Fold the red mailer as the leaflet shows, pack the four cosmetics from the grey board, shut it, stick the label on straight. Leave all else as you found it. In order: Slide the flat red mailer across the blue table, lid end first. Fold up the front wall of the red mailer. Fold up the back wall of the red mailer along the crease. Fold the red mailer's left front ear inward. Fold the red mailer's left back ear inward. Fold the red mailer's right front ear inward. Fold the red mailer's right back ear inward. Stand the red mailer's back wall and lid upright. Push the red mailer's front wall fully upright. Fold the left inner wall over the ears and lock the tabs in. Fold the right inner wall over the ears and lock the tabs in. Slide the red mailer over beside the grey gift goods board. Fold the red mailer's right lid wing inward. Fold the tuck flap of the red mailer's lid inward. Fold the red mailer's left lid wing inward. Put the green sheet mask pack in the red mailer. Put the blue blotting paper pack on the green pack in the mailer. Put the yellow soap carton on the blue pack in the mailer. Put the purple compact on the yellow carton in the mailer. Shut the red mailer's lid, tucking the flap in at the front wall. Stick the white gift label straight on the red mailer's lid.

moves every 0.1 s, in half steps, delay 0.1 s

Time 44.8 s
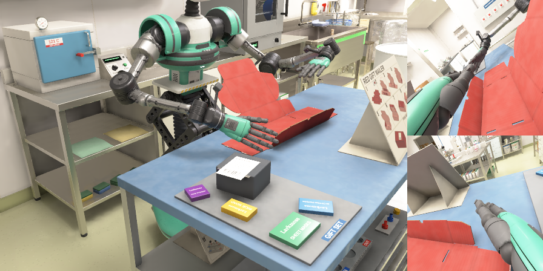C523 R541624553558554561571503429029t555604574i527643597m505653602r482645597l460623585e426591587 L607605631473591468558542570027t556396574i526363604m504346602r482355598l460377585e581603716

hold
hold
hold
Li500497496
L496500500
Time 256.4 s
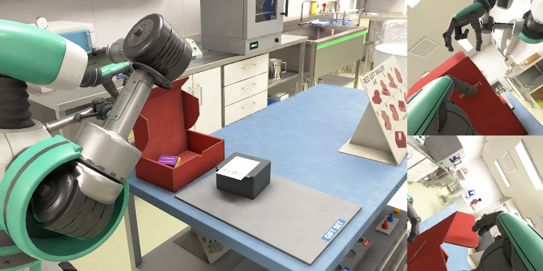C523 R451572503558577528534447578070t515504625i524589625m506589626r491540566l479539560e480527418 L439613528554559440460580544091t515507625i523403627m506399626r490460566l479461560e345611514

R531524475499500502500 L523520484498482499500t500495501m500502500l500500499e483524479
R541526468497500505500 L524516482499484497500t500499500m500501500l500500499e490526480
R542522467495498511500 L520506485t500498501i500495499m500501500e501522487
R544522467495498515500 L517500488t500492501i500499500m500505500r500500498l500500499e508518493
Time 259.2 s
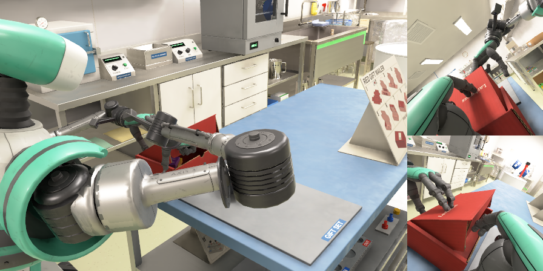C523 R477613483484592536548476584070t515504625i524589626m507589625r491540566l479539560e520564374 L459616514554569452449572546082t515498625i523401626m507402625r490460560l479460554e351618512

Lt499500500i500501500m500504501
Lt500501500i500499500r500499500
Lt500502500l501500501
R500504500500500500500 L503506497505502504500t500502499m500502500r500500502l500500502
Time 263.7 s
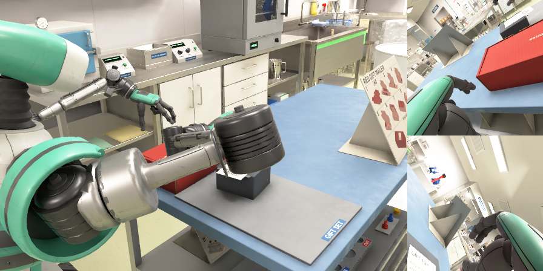C523 R528600482580558517539429559036t515521625i524572625m506572625r490540566l479539560e517559389 L456617561527596494406527519096t529504625i524391623m507391625r490461568l479461560e357600523

Lt527410455i502471478m498462480r491414541l484445542
Lt493426458m499475484r491402505l480422520
Lt480456473m499488491r498431480l482432493
Lt482480488i501495495m500494494r501471481l493466484
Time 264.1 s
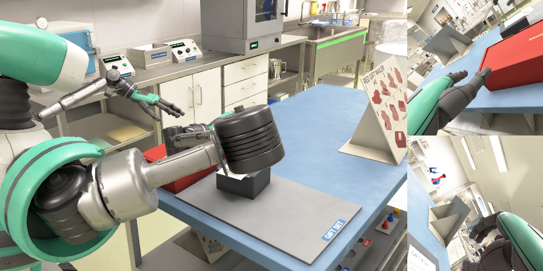C523 R528600482580558517539429559036t515521625i524572625m506573625r490540566l479539560e517559389 L456617561527596494406527519035t570407580i526362604m505352607r481372612l462401602e357600523

Lt491495498r502491492l501488490
Lt495497500m500497497r501497497l502495495 B497500500
Li500497496l502496496 B486500500
Li500497496 B471500500
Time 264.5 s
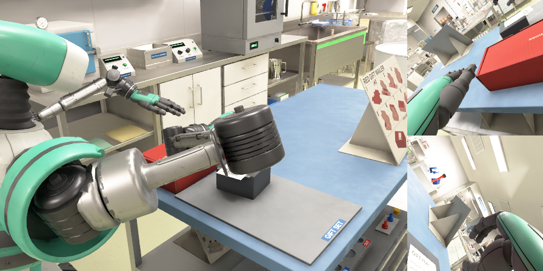C523 R528601482579558517539430559036t515521625i524572625m506573625r490540566l479539560e517559388 L456618561527596494406527519029t556397575i527359600m504347602r483355598l460379587e357600523

R493492492501500498500 B458500500
Li500496495 B452500500
L494494495 B455500500
Li500498497 B467500500
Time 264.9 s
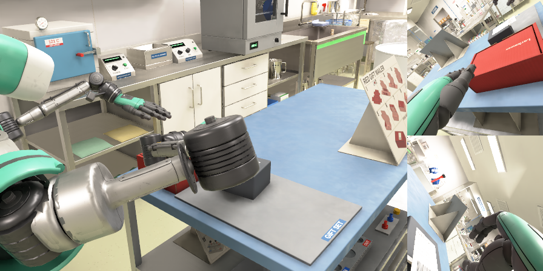C523 R514600468580558517539429559036t515521625i524572625m506573625r490540566l479539560e506559377 L443617547527596495406528520029t556396575i527357598m504347602r482355598l460378585e346600511

Li500498497 B485500500
hold
Li500498498
Li501498497
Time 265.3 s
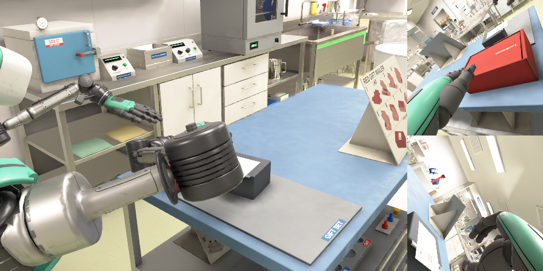C523 R510601465580558517539429559036t515521625i524572625m506573625r490540566l479539560e499559371 L439618544527596495406527519029t556396575i526358599m504347602r482355598l460378585e340600505

hold
hold
Li500501500
Li500501501
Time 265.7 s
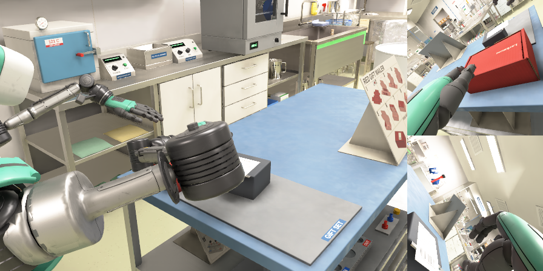C523 R510600464580558517539429559036t515521625i524572625m506573625r490540566l479539560e500559371 L438617543527596495406527519030t556396575i527356596m504347602r482355598l460378585e340600505

hold
hold
R499524502
R501550507
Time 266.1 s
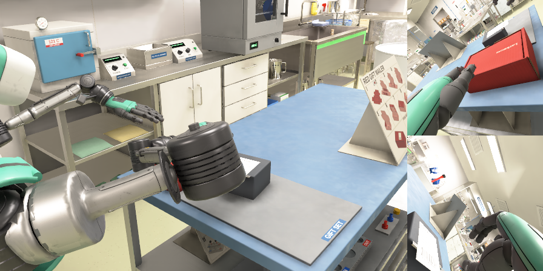C523 R511601465580558517539429559036t515521625i524572625m506573625r490540566l479539560e500559371 L439618544527596494406527519030t556396575i527357597m504347602r482355598l460378585e340600505

R504564511
R506560511e497522530
R506552511e496516527
R506538511e497518521
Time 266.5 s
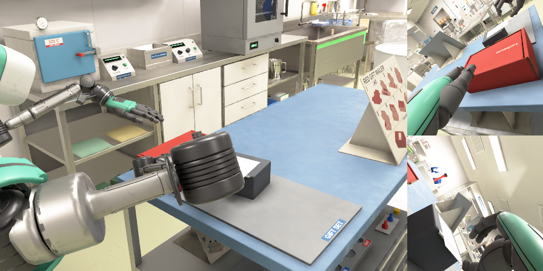C523 R511614467580558517539429559036t515521625i524572625m506573625r490540566l479539560e500564376 L439618544527596494406527519030t556396575i527357597m504347602r482355598l460378585e340600505

R509528515
R510514516
R507508510
hold
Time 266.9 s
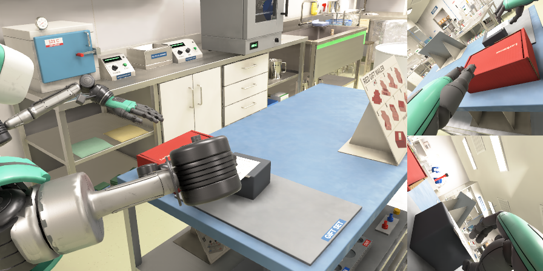C523 R513619470580558517539429559036t515521625i524572625m506573625r490540566l479539560e499568380 L439617544527596495406527519030t556396575i527357597m504347602r482355598l460378585e340600505

hold
Rt500503500i500497500m500498500
Rt500506500i500495500m500495500
Ri500495500
Rt500505500i500495500m500495500
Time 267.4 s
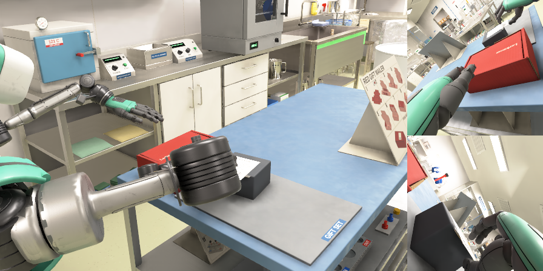C523 R513619470580558517539429559029t515525625i524569625m506570625r490540566l479539560e499568380 L439617544527596494406527519030t556396575i527357597m504347602r482355598l460378585e340600505

Rt500505500i500495500m500495500
Ri500495500m500495500
Rt500504500i500495500m500495500
Rt500504500i500495500m500495500
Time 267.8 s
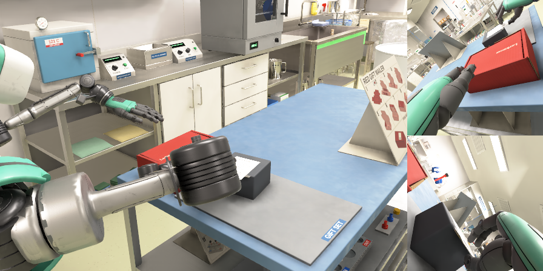C523 R513619470580558517539429559018t515530625i524563625m506564625r490540566l479539560e499568380 L439617544527596494406527519030t556396575i527357597m504347602r482355598l460378585e340600505

Rt500505500i500495500m500495500
Rt500505500i500494500m500495500
Rt500505500i500494500m500495500
Rt500505500i500498500m500495500
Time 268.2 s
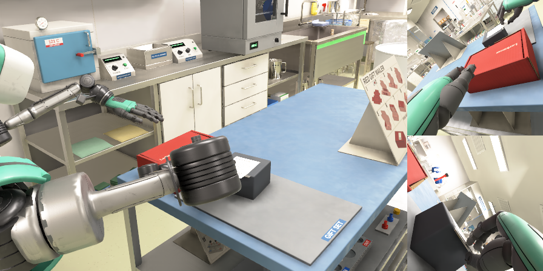C523 R513619470580558517539429559008t515535625i524557626m506558625r490540566l479539560e499568380 L439617544527596494406527519030t556396575i527357597m504347602r482355598l460378585e340600505

Rt500506499i500500499m500495500
Rt500502499m500495500
Rt500505498i499493498m500499499r500500499l500500499
Rt501509497i498489498m499498498r500500497l500500498
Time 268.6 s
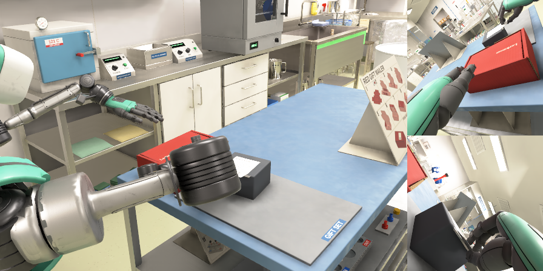C523 R513619470580558517539429559003t515537625i524558626m506553625r490540566l479539560e499568380 L439617544527596494406527519030t556396575i527357597m504347602r482355598l460378585e340600505

Rt501514495i498489497m499497497l501500497
Rr500500497
Rt502512496r500500497l501501497
hold
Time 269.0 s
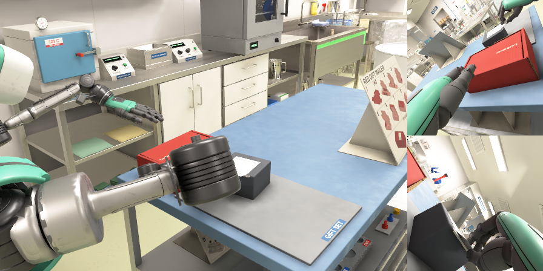C523 R513619470580557517539429559000t515539624i525556626m506552624r490540563l479539557e499568380 L439617544527596494406527519030t556396575i527357597m504347602r482355598l460378585e340600505

Rt502510497r500500497l500500498
R499502497r500501497l500500498
R493494490l500500498
R487484481i497489496m500497498r500501497l500501498
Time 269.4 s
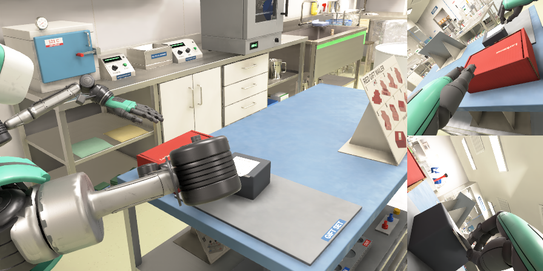C523 R513618470580558517539429559000t516540624i525556626m506552624r490540559l479539554e499568380 L439618544527596494406527519030t556396575i527357597m504347602r482355598l460378585e340600505

R481474474
R480466471
R484456477t499504498i499495498m500498499r500501498l500501498e502476477
R489444482i499497499e498466477
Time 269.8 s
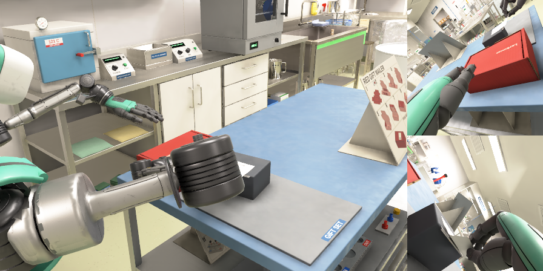C523 R510614466580558517539429559000t516541624i523552625m506552623r490541557l478540552e500565376 L439617544527596494406527519030t556396575i527357597m504347602r482355598l460378585e340600505

R492432488l500501499
R495418496r500502499
R491422505498494499500
R487424518500482500500e495470469
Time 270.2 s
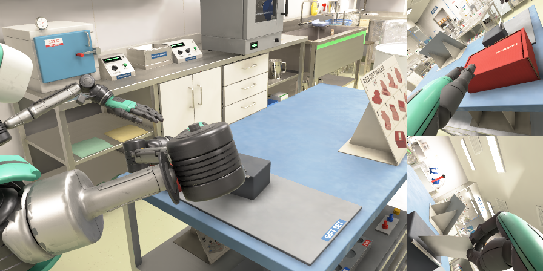C523 R508598463580558517538429559000t515540623i523552625m506552623r490543556l478541551e500559370 L439618544527596494406527519030t556396575i527357597m504347602r482355598l460378585e340600505

R468450531500462500500e496476461
R447474539500442500500e501496450
R431488545501428498500e505510445
R425500549501422498500t500507498m500497499e507520451
